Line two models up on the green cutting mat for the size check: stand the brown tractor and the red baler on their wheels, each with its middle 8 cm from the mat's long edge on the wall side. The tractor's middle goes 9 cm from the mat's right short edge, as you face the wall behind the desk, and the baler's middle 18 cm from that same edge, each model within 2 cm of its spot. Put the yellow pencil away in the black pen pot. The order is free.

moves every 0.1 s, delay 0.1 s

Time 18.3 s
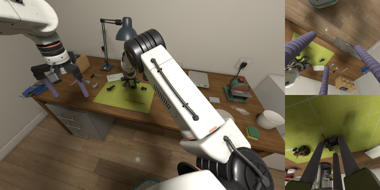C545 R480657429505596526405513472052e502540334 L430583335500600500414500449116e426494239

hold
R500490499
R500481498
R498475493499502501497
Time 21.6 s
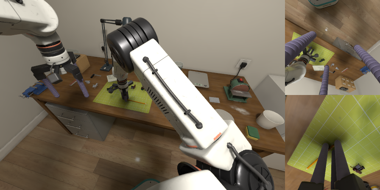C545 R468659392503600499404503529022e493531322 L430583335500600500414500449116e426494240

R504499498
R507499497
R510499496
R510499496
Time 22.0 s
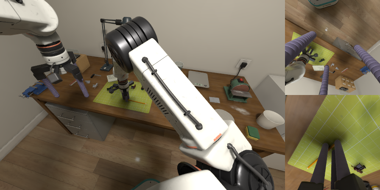C545 R471659391503600499404504529012e494530321 L430583335500600500414500449116e426494239

R509499497
R509499497
R509499497
R508499497
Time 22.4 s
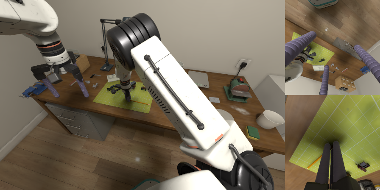C545 R474659390504600499404504529011e495528321 L430583335500600500414500449116e426494239

R508499497
R509499497
R509499497
R508499496
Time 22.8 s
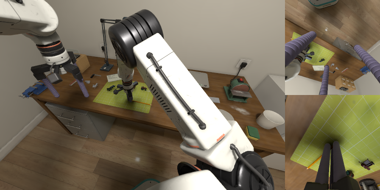C545 R478659389504600499404504529011e496527321 L430583335500600500414500449116e426494239

hold
hold
hold
R504499498
R508499497
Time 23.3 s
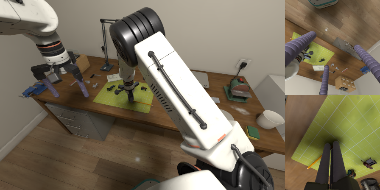C545 R479659389504600499404504529011e497526321 L430583335500600500414500449116e426494239

R509499497
R508499497
R508499497
R509499496
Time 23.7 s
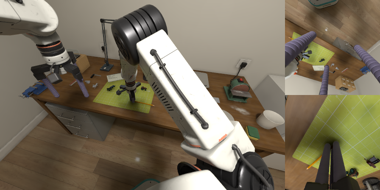C545 R483659388504600499404504529011e499524321 L430583335500600500414500449116e426494239

R509500497
R508500497
R508499496
R509499496
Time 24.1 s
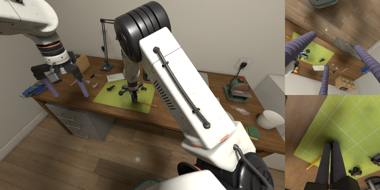C545 R486659387504600499404504529011e500523321 L430583335500600500414500449116e426494239

R509499497
R507499497
R504499498
R502499498500500500503
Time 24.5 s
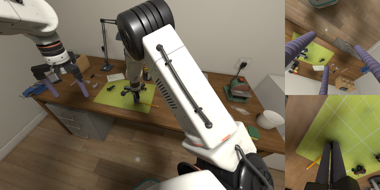C545 R489659386504600499404504529011e501522321 L430583335500600500414500449116e425494239

R502496498500499500500
R504492498500498500506
R512491495500494501500
R520492493500490501500
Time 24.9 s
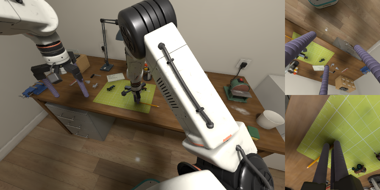C545 R491657385503600499403504526018e504519320 L430583335500600500414500449116e426494239

R527494490500487501500
R531496489500486501504
R533497488500485501500
R533497488500484501500
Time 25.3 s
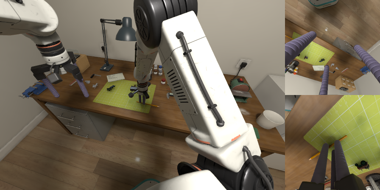C545 R503655381501600500400502506022e515513321 L430583335500600500414500449116e425494239

R533497489500485500500
R531497489500486500504
R525497490500488501500
R518498493500491500500
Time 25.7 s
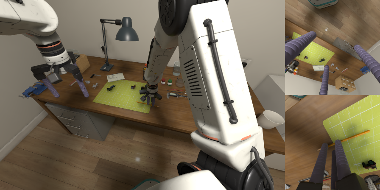C545 R517654376500600500401500483026e528508322 L430583335500600500414500449116e425494239

R510499496500495500500
hold
hold
hold
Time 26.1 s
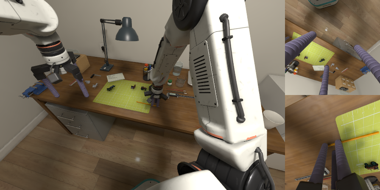C545 R521654375499600500403499477026e531507322 L430583335500600500414500449116e425494239

hold
R501503499500500499500
R502508500
R501511500
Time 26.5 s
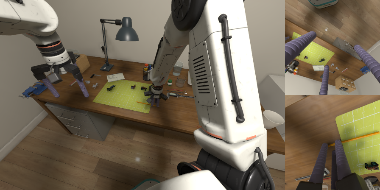C545 R521655375500600500403500477026e530509323 L430583335500600500414500449116e425494240

R500511500
R500507500
R500503499
R500501498
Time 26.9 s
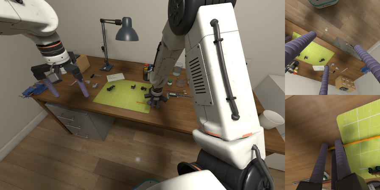C545 R522660376500600500403500477026e529511326 L430583335500600500414500449116e425494239

hold
hold
R500501498500500500492
hold
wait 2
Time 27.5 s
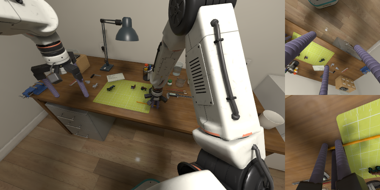C545 R521660376500600500403500477025e530511326 L430583335500600500414500449116e425494240

hold
hold
hold
hold
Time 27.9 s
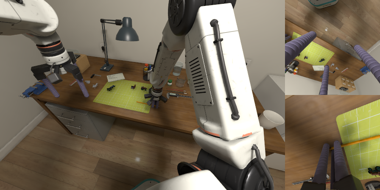C545 R521660376500600500403500477018e530511326 L430583335500600500414500449116e425494240

hold
R501501499500500499497
hold
hold
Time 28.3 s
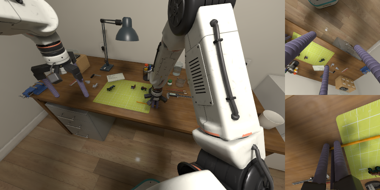C545 R521660376500600500403500477015e529511326 L430583335500600500414500449116e425494240

R501501499500500500497
R501499499
R501496499
R500490499
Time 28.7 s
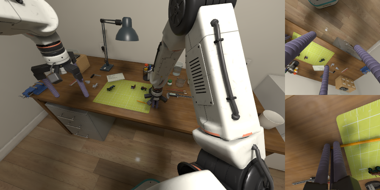C545 R521659376500600500403500477012e530511325 L430583335500600500414500449116e425494239

R500483499
R500479499
R500480499500500500503
R499485499
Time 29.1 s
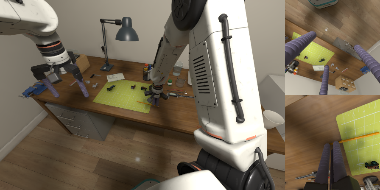C545 R522652376500600500403500477012e531506321 L430583335500600500414500449116e425494239

hold
hold
hold
hold
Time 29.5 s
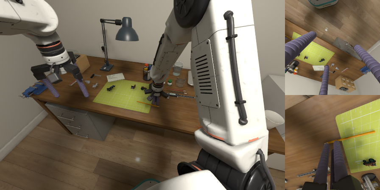C545 R521650376500600500403500477015e531505320 L430583335500600500414500449116e425494239

hold
R500498499500500500510
hold
R500499499
hold
R500503498
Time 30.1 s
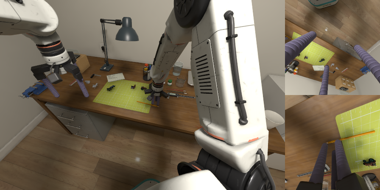C545 R521650376500600500403500477025e531505320 L430583335500600500414500449116e425494239

R500510498500501500500
R500516499500502500500
R500518499501502500500
R500516499
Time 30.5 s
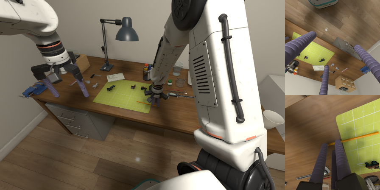C545 R522656376500600499402500478025e530509324 L430583335500600500414500449116e425494239

R500510499
R499504499
hold
R500501498
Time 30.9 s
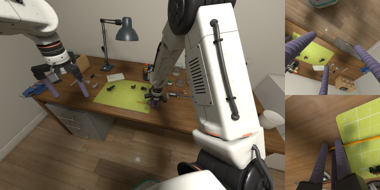C545 R521660376500600500402500479025e529511326 L430583335500600500414500449116e425494239

hold
R500501499499500500494
hold
hold
hold
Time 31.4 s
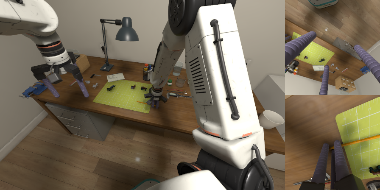C545 R521660376500600500402500479019e529511326 L430583335500600500414500449116e425494240

R500501497500500500495
hold
hold
hold
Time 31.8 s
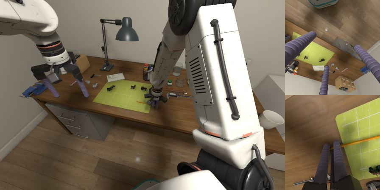C545 R521660376500600500402500479015e530511326 L430583335500600500414500449116e425494240

R500499498
R500496498
R500490499
R500483499e497492491
R500479499
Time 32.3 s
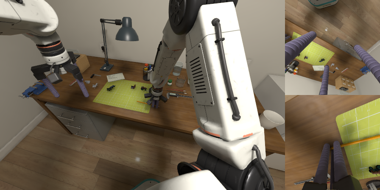C545 R521657375500600500402500479015e529509323 L430583335500600500414500449116e425494239

R500480499
R500485499
R500493499
hold
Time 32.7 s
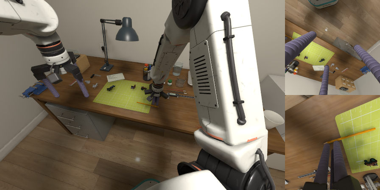C545 R522650376500600500402500479014e530506320 L430583335500600500414500449116e425494240

hold
hold
R500499498500500500511
hold
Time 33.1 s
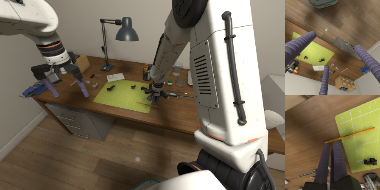C545 R522650376500600500402500479014e530505319 L430583335500600500414500449116e425494239

hold
hold
hold
R499504498
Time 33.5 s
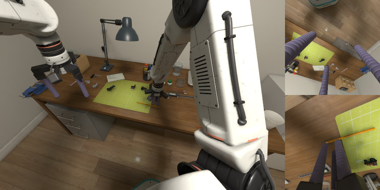C545 R522650375500600500402500479025e530505319 L430583335500600500414500449116e425494239

R498512497500499500500
R498517497501498500500
R498519497
R499515497500499500500
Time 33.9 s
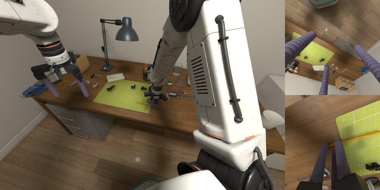C545 R521657375500600500403500477025e529509324 L430583335500600500414500449116e425494239

R500508498
R500502499
hold
R500500499
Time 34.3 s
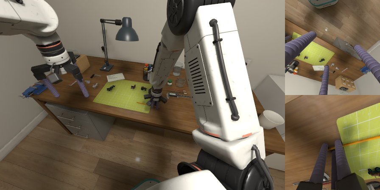C545 R521660375500600500403500477025e529511325 L430583335500600500414500449116e425494239

R500500499500500500493
hold
hold
hold
R500500499500500500497
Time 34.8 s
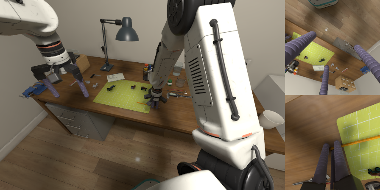C545 R521660375500600500403500477018e529511325 L430583335500600500414500449116e425494240

hold
hold
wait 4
R500498499
R500497499
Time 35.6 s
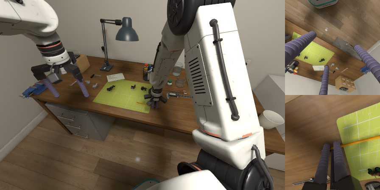C545 R521660375500600500403500476015e529511325 L430583335500600500414500449116e425494240

R500494499
R500491499
R499488499
R499485498
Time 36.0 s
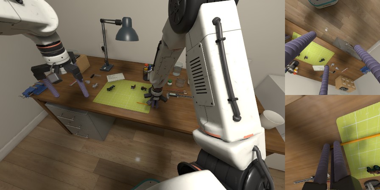C545 R521656375500600500403500477015e529509323 L430583335500600500414500449116e425494239

R500484498
R500486499
R500489499
R500493499
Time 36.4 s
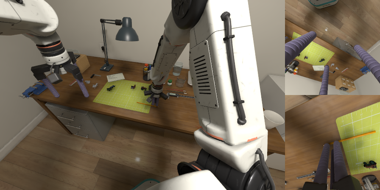C545 R521651374500600500403500476015e530505319 L430583335500600500414500449116e425494240

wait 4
R499499499
hold
hold
hold
R499498499500500500510
hold
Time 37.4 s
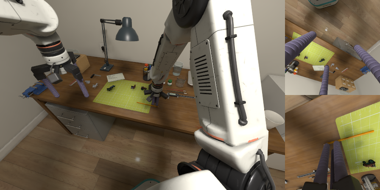C545 R521650374500600500403500477015e530505319 L430583335500600500414500449116e425494239

R500499499
hold
R500503499
R500510499501500500500
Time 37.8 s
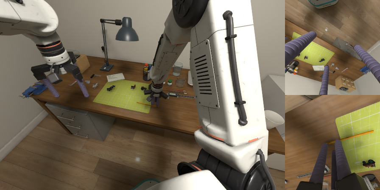C545 R521651375500600500403500477025e530506320 L430583335500600500414500449116e425494239

R500516500
R500518500
R501515499500499500500
R501509499
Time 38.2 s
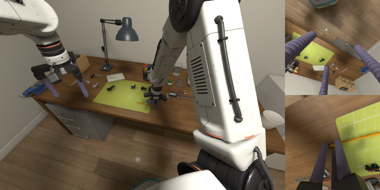C545 R521658375500600500403500476025e529510324 L430583335500600500414500449116e425494239

R500504499
hold
hold
R499500498500500500494
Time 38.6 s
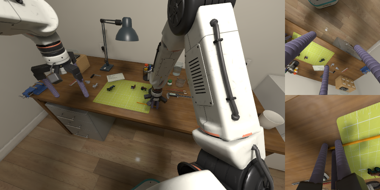C545 R521660375500600500403500476025e529511325 L430583335500600500414500449116e425494240

hold
R500500498500500500494
R500500499
hold
R500500499500500500495
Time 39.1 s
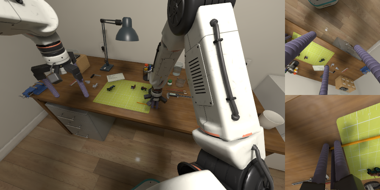C545 R521660375500600500403500476019e529511325 L430583335500600500414500449116e425494240

hold
hold
hold
hold
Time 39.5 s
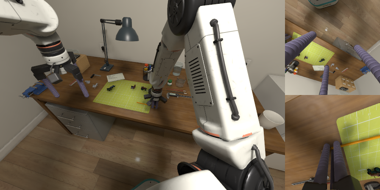C545 R521660375500600500403500475015e529511325 L430583335500600500414500449116e425494240

hold
R500499499
R500498499501501500500
R499498496501504500500
R498498492500506500500
R497498489500508500497
R497498488500510500496
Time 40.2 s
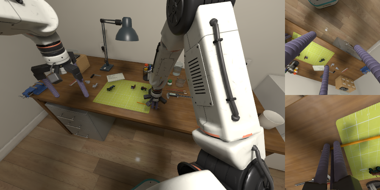C545 R520660373500600500402500482015e527510323 L430583335500600500414500449116e425494239

R496499486500511500509
R495499484500512500500
R495500482500514500500
R495499482500515500500
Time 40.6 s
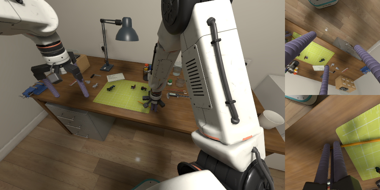C545 R518659367500600501400500500014e523508320 L430583335500600500414500449116e425494239

R495499481500515500500
R495499480500515500500
R495499480500515500500
R495499480499514500500
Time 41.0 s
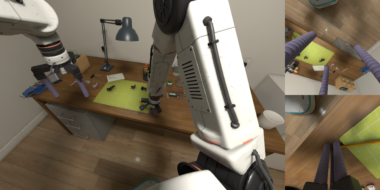C545 R516659359500600501403500524014e518506315 L430583335500600500414500449116e425494240

R494499480499514500500
R494499480500513500500
R495499481500512500500
R496499482500511500500
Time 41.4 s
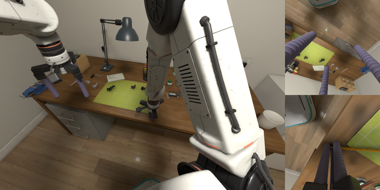C545 R514659350501600500410500544014e515505311 L430583335500600500414500449116e425494240

R496499482500510500500
R496499484500509500500
R496499486500508501500
R497499487500507501500
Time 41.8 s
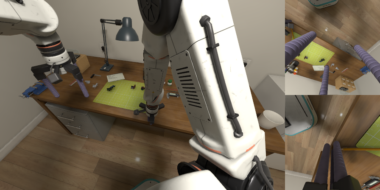C545 R512659343501600500418500557014e513503307 L430583335500600500414500449116e425494240

R498499490500505500500
R498500491500504500500
hold
R500499498
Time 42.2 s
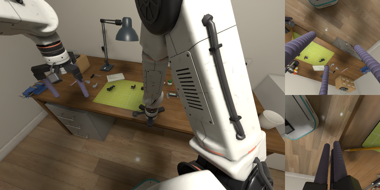C545 R511659339500600500422500563014e512503306 L430583335500600500414500449116e425494240

hold
hold
R500490499
R500481499500501500500
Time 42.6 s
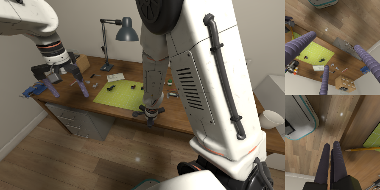C545 R511658339500600500422500563014e512502304 L430583335500600500414500449116e425494239

R500475503500502500500
R499474509500504500500
R498481519499508499500
R497490529499512499503
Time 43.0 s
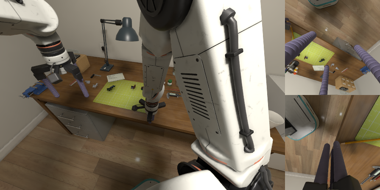C545 R510648344500600500427500568014e510499296 L430583335500600500414500449116e425494240

R497496536499515500500
R497499539499516500505e485518519
R498500540499516500500e484520520
R497499540500517500500e488519522
